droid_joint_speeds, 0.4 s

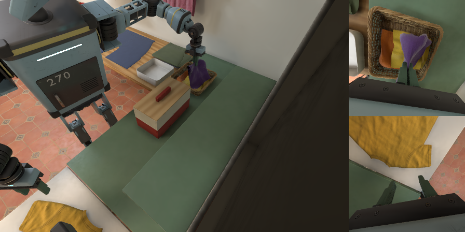R joints 103 66 -96 118 -98 84 -85, 416 -331 182, 7 -5 -100, -67 -74 -1, 61. L joints 93 106 -95 95 -88 68 -93, 272 671 151, 11 1 -99, 98 15 11, 3. Torso joints 488. Base. Camera 872 -122 817, -44 45 -78, 70 71 1

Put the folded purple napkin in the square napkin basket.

[0.00, 0.00, 0.00, 0.00, 0.00, 0.00, 0.00, 0.45, -0.06, 0.13, -0.16, 0.13, -0.02, -0.29, -0.01, 0.95, 0.000, 0.000, 0.000, 0.000]
